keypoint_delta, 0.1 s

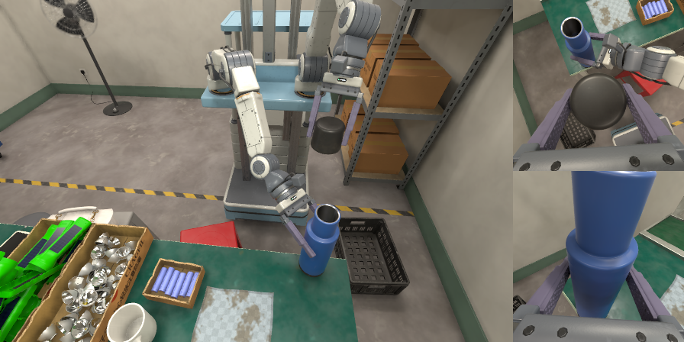R 149 550 300, 56 40 -72, -79 0 -62, 73. L 162 353 472, -19 90 -40, -91 0 42, 73. Camera 1451, -2 70 71, 100 3 0

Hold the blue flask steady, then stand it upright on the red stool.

R491491542497500503517500510 L500500500509499496491499505
